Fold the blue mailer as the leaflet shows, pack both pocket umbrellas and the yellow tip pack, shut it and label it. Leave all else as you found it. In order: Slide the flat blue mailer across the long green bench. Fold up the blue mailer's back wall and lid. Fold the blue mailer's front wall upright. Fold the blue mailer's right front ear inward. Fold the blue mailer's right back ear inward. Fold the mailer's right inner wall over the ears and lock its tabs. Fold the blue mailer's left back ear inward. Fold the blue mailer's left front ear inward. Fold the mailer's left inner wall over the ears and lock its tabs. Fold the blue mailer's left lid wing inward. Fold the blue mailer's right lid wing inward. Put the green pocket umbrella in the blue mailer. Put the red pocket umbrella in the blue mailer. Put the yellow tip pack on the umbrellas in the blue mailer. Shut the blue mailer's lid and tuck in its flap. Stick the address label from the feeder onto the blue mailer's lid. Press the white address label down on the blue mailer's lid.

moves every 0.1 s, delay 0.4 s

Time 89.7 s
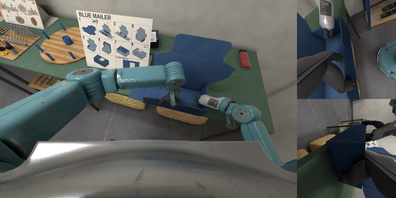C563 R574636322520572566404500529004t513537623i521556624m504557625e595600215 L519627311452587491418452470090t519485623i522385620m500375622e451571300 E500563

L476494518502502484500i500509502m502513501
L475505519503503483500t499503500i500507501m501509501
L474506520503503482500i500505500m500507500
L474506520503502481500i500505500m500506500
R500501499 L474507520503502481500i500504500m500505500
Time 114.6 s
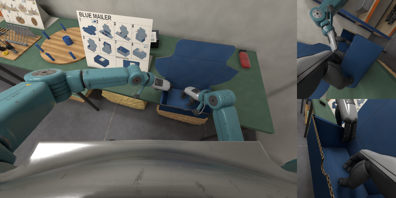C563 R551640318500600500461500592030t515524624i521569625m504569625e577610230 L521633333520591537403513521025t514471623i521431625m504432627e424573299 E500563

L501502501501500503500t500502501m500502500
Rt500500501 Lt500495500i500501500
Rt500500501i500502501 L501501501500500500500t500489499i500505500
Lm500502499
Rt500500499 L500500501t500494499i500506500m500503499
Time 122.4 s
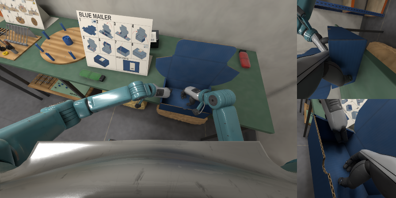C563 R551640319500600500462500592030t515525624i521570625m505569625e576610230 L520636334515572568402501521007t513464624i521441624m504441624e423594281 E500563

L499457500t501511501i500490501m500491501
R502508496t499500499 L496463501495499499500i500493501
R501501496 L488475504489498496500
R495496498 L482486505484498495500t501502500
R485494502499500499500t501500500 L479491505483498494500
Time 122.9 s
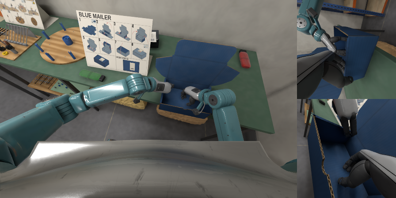C563 R551639319500600499461501592029t515524625i521569626m505569625e576610230 L519624335516571569403500522021t514470624i521434624m504434624e422590284 E500563

R476495506i500502500e495501513 L479494505482497494500
R473498507500501500500i500504500e500500515 L479496506482497494500
R477503506e502499512 L479496506482497494500
R485508504500501500500e502499507 L479496506482497493500
R493511502i500501500e503499502 L479496505482498494500
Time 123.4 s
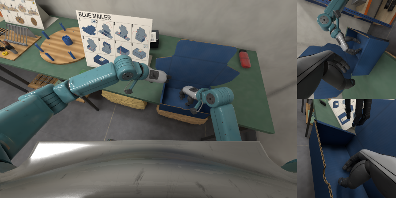C563 R546638319501600497461503592027t515525624i521565625m505569625e574610233 L510613336521585549402514516033t515477624i521429625m504430625e413581289 E500563

R498512500 L479496505483498494500
R500512498 L480496505483497494500
R500512498i500504501m499501501 L480498505482497494500
L483497514483497494500
Ri501505502 L489496527486498495500
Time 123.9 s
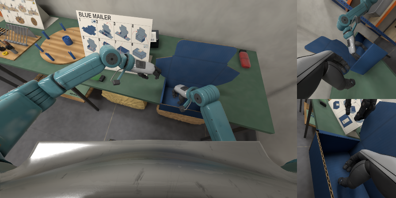C563 R539640321501600498463502593028t515525624i521566624m505569625e575610237 L501611337528593524404527507033t515477624i521429625m504430625e407578289 E500563

Ri501506502 L498496539491499497500
Ri501507502 L507497548
Ri501508502 L509497541
Rt500502500i501509502m500502501 L505499521
Rm500503502 L501501506
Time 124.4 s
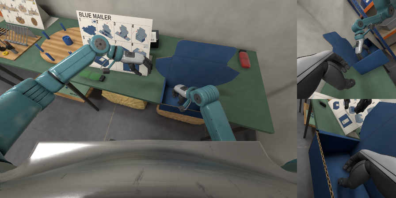C563 R539640322501600498463502593027t515524624i521565624m504568625e576610237 L493609345538593500408537493033t515477624i521429625m504430625e407577290 E500563

Ri501510502
Ri502511502
Rm500503502 L503501501
Ri501512502 L516502499
L529503495
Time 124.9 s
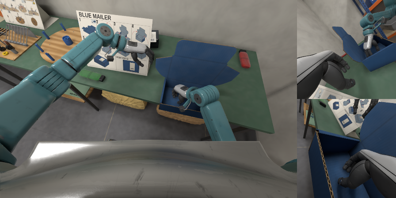C563 R539640322501600499463502593027t515524624i521565625m504568625e576610237 L495608357538593498408538492033t515477624i521429625m504430625e420572298 E500563

Ri501512502m500504502 L527502489
Ri501513502 L515501483
Rt500502500 L503500474502504500500e482505492
L499499466503508500500
Ri500513502m500504502 L504500464505508500500
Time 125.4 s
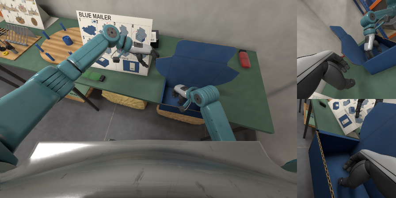C563 R539640321501600499463501593028t515524624i521567625m504568625e576610237 L503608355538593498408537492033t515477624i521429625m504430625e423573299 E500563

L514500465507507499500
Rt501502500i500513502 L525499472508506499500
Rm500505502 L533498481509505499500
L538498492512501499500i501497501
Ri500514503 L541499500515497498500m500496500
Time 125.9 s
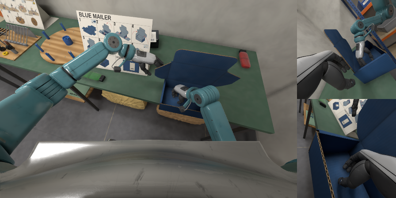C563 R539640321501600499463501593028t515525625i521568625m504568625e576610237 L507608338537593502407537504032t515477624i520431625m504430625e415577293 E500563

L537501513517494498500m500496500
Ri500514502 L531503519515493498500m500495501
Rt500499500 L519503515510495499500
Rm501503501 L507502507504498499500m500496501
hold
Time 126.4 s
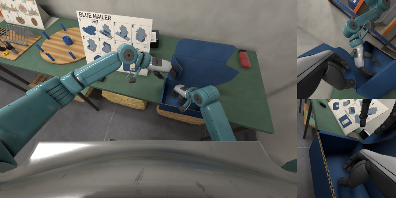C563 R538640322500600499463501593028t515526625i521568626m504569626e576610237 L523607335539590521408537512032t515477624i521428626m504432625e421580294 E500563

Ri501515501
hold
Rt499499500
Ri501515502m500502501 Lm499498501
Rt499498500
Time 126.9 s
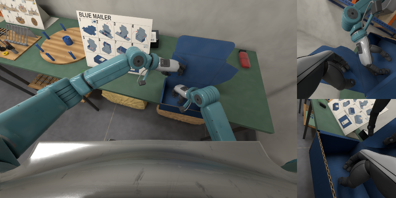C563 R539640321500600500463500593028t516526624i521568625m505570625e576610236 L530607340539586533408538511033t515477624i521428626m505429625e427581294 E500563

Ri501514502
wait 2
R501510498m499501501 L498500501499500501500
R504499497 L487499493493503501500
R509485496i501513501 L474498485486506502500m500499500
R515469494t500501500m500499500 L465499487483507502500m500501500
R521460491i499492499m500498499 L463500492483506502500e478492499
R525458489499499500500i499488499 L466503496486500503500m500502500
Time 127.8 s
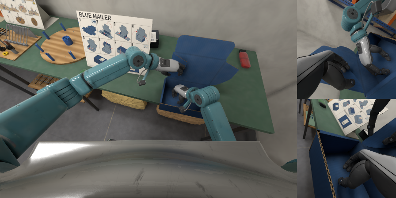C563 R539640321500600500463500593031t515524624i521570626m504570626e576610236 L529607340539586533408537511034t515477624i521428626m504428626e427581294 E500563

R528460489500498501500i499488499 L471504497489493504500
R535467490502494503500 L482504487492488507500
R543476492504490505500 L493504476494485509500
R547486494505486506500e531484480 L500503471496484509500
R547492496506484507500e525485479 L503503472496484509500
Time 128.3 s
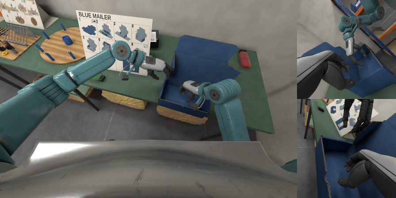C563 R547624317501600497462503593033t515525624i521575626m504569626e582608238 L513607333537592507407537508034t515477624i521428626m504428626e415577293 E500563

R547495497507484508500e522486482 L510505477496483509500
R547496497507484508500e520487488 L521507483496483509500
R547496498507484508500e518488496 L536510492496483508500
R547495498508484508500e516488503 L548511499496482507500
R547495498508484508500 L554512501496482507500
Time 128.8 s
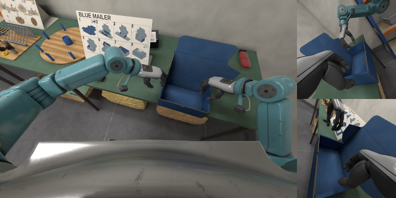C563 R568613314492600504445492583029t515525624i521569626m504569625e597601231 L508609322522597505405523481033t515477624i521428626m504429626e408576290 E500563

R546496499507484508500 L554512502496483507500
R543496511506486506500 L553515501496484507500e567495502
R537495525505489505500 L550518501497485507500e561483504
R527496540 L540527500499490504500e545479505
R517497546500498500500 L528535499500495501500e531488499
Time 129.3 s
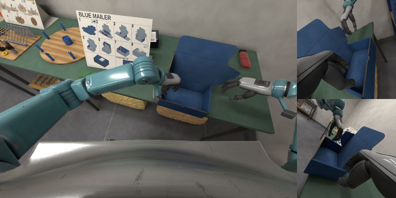C563 R592610313474596513427472562029t515525624i521569626m504569625e607595230 L527614318507600502413507450033t515477624i521428626m504429626e432582294 E500563

R508498532 L520540497500498500500e523502491
L517540496
R500501501 L512532497
L505522499
L500517500
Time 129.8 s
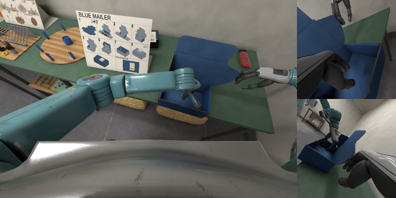C563 R609608329464592514420462547029t515525624i521569626m504569625e615583254 L550628318497600498426497433033t515477624i521428626m504429626e462577294 E500563

L499515500
L498514499i500499500m500499500
hold
hold
L497513499i500497501m501497501
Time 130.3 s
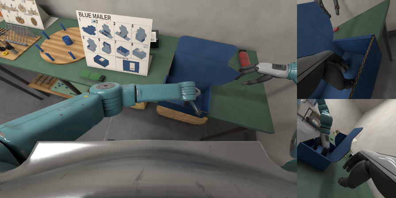C563 R609607330465593514420463547029t515525624i521569626m504569625e615583254 L555640317499600499426498433032t515477624i521430625m504430625e466580289 E500563

hold
Li500496501
R501501501 Lm500496501
R502502502 Li501495501
Lt501500500
hold
Li501495502
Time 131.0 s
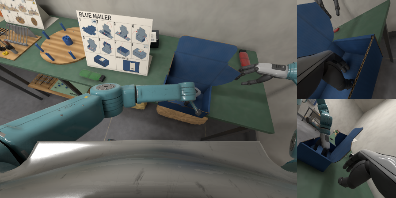C563 R609607330465593515420463547029t515525624i521569626m504569625e615584254 L555640317499600499426499433032t515477624i521431625m504430625e466580290 E500563

Li501494502m500496502
hold
R493501503500502500500t500498500i500502500m500502500
R478501507500505500500 Lt502500501i501493502m499496502
R471502502500506500500 Li502492502
R477501491500505500500
R484501480501501500500
R485501472503495499500 Li501491501
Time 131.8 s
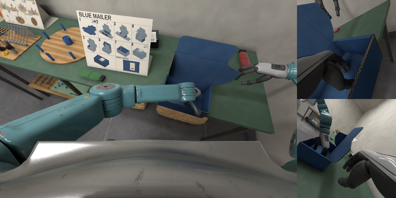C563 R609608331466593515421463548030t515525624i521569626m504569625e615584254 L555640317500600499426499433032t515477624i521431625m505429625e466580290 E500563

R480501471505492498500 Lt501501500
R473501476506492497500
R467500485506493497500i501501500 Li501491502
R464499497507495497500i501503500 Li501490502
R464499508509498496500 Lt502501500m500496501
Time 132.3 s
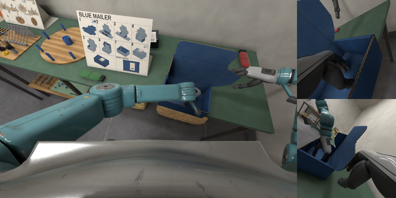C563 R597608325468593518422463550033t515523624i521571626m504571625e611591243 L555640317499600499426499433032t515477625i521431625m504429625e466580290 E500563

R465499518513501495500m501504500
R472500526515505493500i500499500m501504500e479514505
R482502532515507493500i500499500e479513508 Li502489501m500496501
R490502527511506495500m500504501e485509508
R496501515
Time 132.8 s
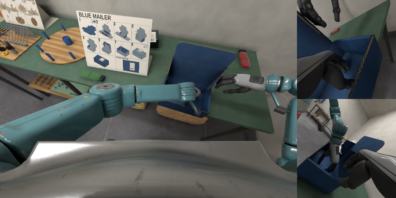C563 R581607319471592528416462538032t515523624i521571625m503568625e605597235 L555640318499600500426499433032t515477625i521431625m504429625e466580290 E500563

Rm500503501 Lt500501500
Lm500498502
Li501489502
R501502502500500500500m499503501
Lt499501500
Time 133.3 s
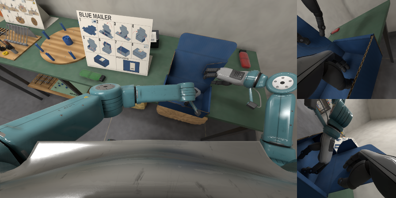C563 R572607331483586548415463537032t515523624i521571625m505570625e597602238 L555640317500600499426499433033t516477624i521429625m504428625e466580290 E500563

Lm500498501
Lt499500500
hold
hold
Lm500499501
R504500494497499501500
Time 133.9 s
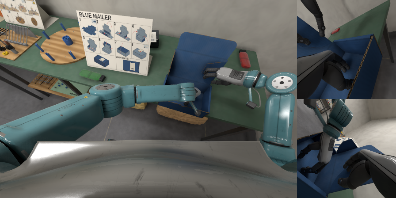C563 R572607331483586548415463537033t515523624i521571625m504571625e597602238 L555640317500600500426500433034t516478624i521430625m504428625e466580290 E500563

R509499481492496504500m500502501 Lt499499500i500488501
R515499474488494506500
R520501476486493506500
R528503481486495506500m500499500 Lm501500501
R537503486487499506500
R543503487490501505500m500498500
R545501485494502503500m500498499
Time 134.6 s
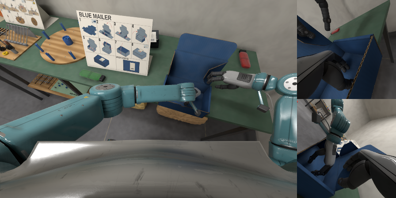C563 R576607323476590537415462537034t515523624i521571625m504573626e601600236 L555640317500600500426500433034t515478624i521429625m504428625e466580290 E500563

R545498484497501501500
R544494485
R535494489499500500500 Lm500500501
R518497495
R505500500
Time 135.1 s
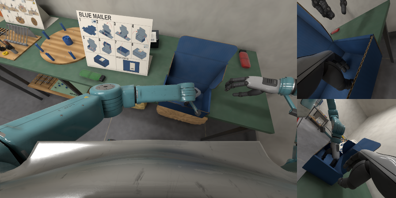C563 R595607314468592521418462542033t515523624i521571625m504571625e609593234 L555640317500600500426500433034t515478624i521429625m504428625e466580290 E500563

Li501488501m500501501
hold
L496513501i502488501
L491511503498501503500i501489502
L485508507498503503500m501501501
L480506510498503503500
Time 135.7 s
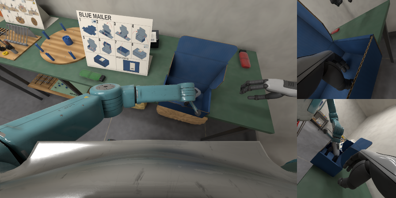C563 R607605310468592520418462542033t515523624i521571625m504571625e614589233 L555640317500600500426500433034t515478624i521429625m504428625e466580290 E500563

L478504513499502502500i499495500
L479502512499503502500i498501500m500500499
L481499511499503502500i498505500m499500499
L484497513499503502500i498508500
L488496515499503501500i499508499
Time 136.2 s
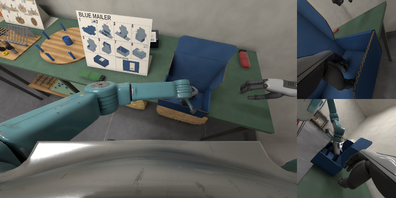C563 R606605310468592520418462542033t515523624i521571625m504571625e614589233 L551639319499600499423499436038t515477624i523418627m505429626e462580291 E500563

L496497520i500507499
L504499524
L508500526
L509500526
L509500527m500499500
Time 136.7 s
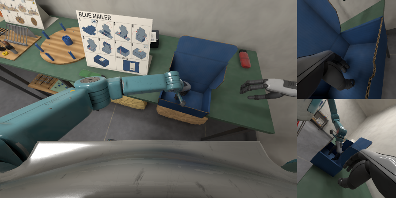C563 R606605310468593520418462542033t515523624i521571625m504571625e614589233 L543638326498600498420497441034t515477624i521426626m504430625e454578295 E500563

L509499523
L503493507
L497487489
L491479481
L491473480
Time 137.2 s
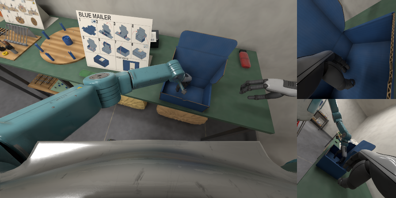C563 R606605310468593520418462542033t515523624i521571625m504571625e614589233 L547638340497600497420496441033t515477624i521428626m504429625e467572294 E500563

L492466484e478484515
L492462488e482476517
L491460490e484477514
R500500500 L492463490e487479512
L495476494e493484508
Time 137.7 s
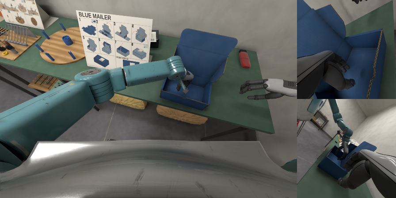C563 R606605310468592520418462542033t515523624i521571625m504571625e614589233 L544626333498600498420497441033t515477624i521428626m504429625e456570299 E500563

hold
hold
hold
hold
hold
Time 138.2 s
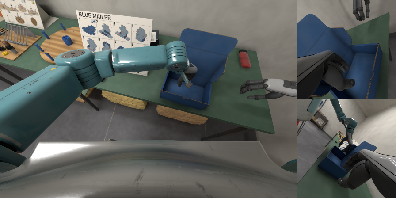C563 R606605310468592520418462542033t515523624i521571625m504571625e614589233 L541611329498600498420497441033t515477624i521428626m504429625e450562304 E500563

L500500499
L500499499
hold
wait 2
L477500496501496500500t500506500i500495499m500495500
L454500492501493500500t500511500i500490499m500489500
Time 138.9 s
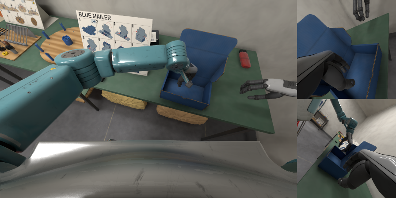C563 R606605310468593520418462542033t515523624i521571625m504571625e614589233 L541611329497600498420497441033t515477624i521428626m504429625e450561304 E500563

L442500494500492500500t501516500i500485500m500485500
L443500498500492500500t501518500i500483500m500483500e447501497
L444501503500492500500t500519500i500482500m500483500e448499494
L444501506500492500500t500513500m500488500e449498490
L443502508500492500500e451497486
L444502510500493500500
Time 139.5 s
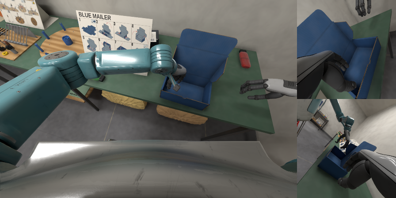C563 R607605310468592520418462542033t515523624i521571625m504571625e614589233 L526611327498600499424498435052t515486624i521419625m504419625e436563304 E500563

L445502513500493501500
L445502515500493501500
L446503515500494500500
L446503516500494500500
L447504517500493500500e468489478
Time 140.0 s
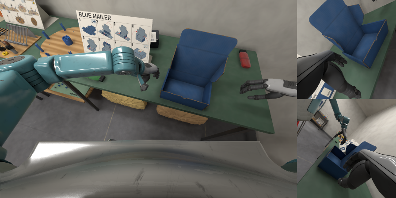C563 R606605310468592520418462542033t515523624i521571625m504571625e614589233 L494612330499600499435499424088t515505624i521401625m504402625e404562296 E500563

L447504519500493500500
L447505520500494500500
L447505520500494500500
L447506520500493500500
L448506521500493500500
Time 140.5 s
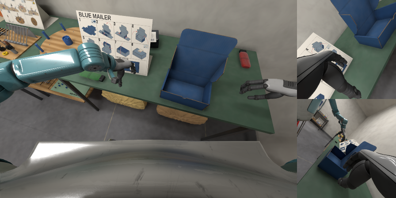C563 R606605310468592520418462542033t515523624i521571625m504571625e614589233 L468613338499600499444499417088t515505624i521401625m504402625e389559286 E500563

L448507522501493500500
L449508522501493500500e492494491
L449510522501493500500e495495495
L449510523500493500500
L449512522500492501500
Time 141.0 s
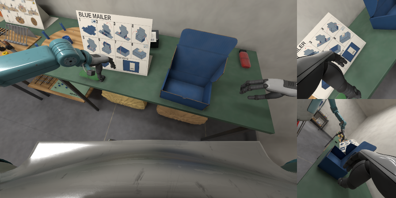C563 R606605310468592520418462542033t515523624i521571625m504571625e614589233 L438616349499600499455499411088t515505624i521401625m504402625e378554275 E500563

L453512520501493501500
L470508513501495500500
hold
hold
hold
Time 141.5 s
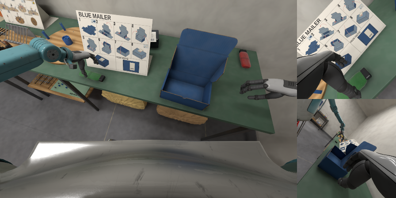C563 R606605310468593520418462542033t515523624i521571625m504571625e614589233 L413621360500600500466499406088t515505624i521401625m504402625e377553274 E500563

L500501500
L500502500
L501508500
L501515500
L501519500500499500500
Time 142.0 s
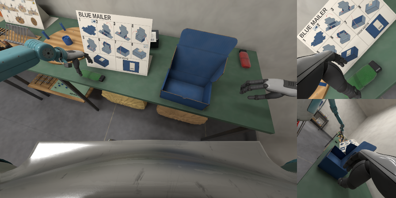C563 R606605310468593520418462542033t515523624i521571625m504571625e614589233 L406623363500600500470500405088t515505624i521401625m504402625e377554274 E500563

L501519501
L501520500500498500500
L502519500
L501519500
L501518500500499501500
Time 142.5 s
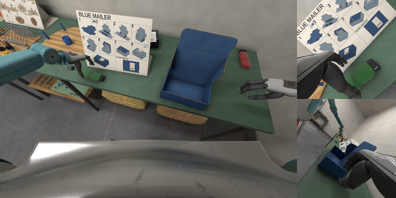C563 R606605310468593520418462542033t515523624i521571625m504571625e614589232 L406628363500600500471500404088t515505624i521401625m504402625e378556275 E500563

L501512500
hold
L500500500
hold
hold
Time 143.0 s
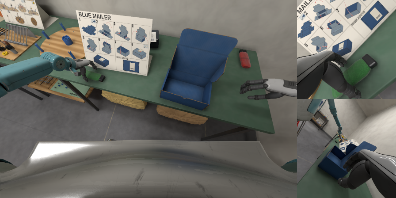C563 R606605310468593520418462542033t515523624i521571625m504571625e614589233 L407638363499600500473500404088t515505624i521401625m504402625e381561276 E500563

Lt500495500i500506500m500505500
Lt500489500i500511500m500511500
Lt500489500i500512500m500512500
Lt500489500i500512500m500512500
Lt500489500i500512500m500512500
Lt500490500i500512500m500512500
